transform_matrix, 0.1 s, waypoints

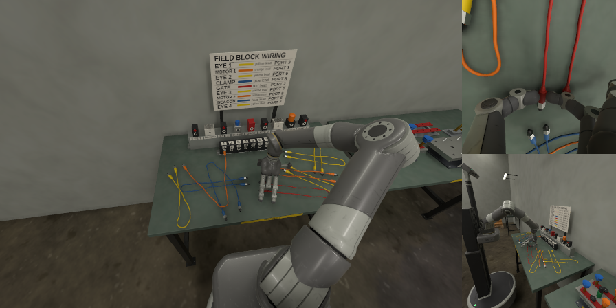R 529 -113 5, -13 9 -99, -96 24 15, 10, tips 0 -11 157, 30 125 156, 0 22 160, -30 125 157. Base. Head -8 47. Camera 19 146 814, 67 -9 -73, -14 -99 0
matrix: -0.253 -0.959 -0.130 0.529 -0.966 0.243 0.089 -0.113 -0.054 0.148 -0.988 0.005; gripper: 0.010; thumb: 0.000 -0.011 0.157; index: 0.030 0.125 0.156; middle: 0.000 0.022 0.160; ring: -0.030 0.125 0.157
base: 0.000 0.000 0.000
head: -0.138 0.822

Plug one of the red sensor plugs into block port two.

matrix: -0.254 -0.958 -0.131 0.529 -0.966 0.243 0.090 -0.113 -0.054 0.149 -0.987 0.008; gripper: 0.006; thumb: 0.000 -0.011 0.158; index: 0.030 0.118 0.162; middle: 0.000 0.017 0.158; ring: -0.030 0.118 0.162
head: -0.133 0.824
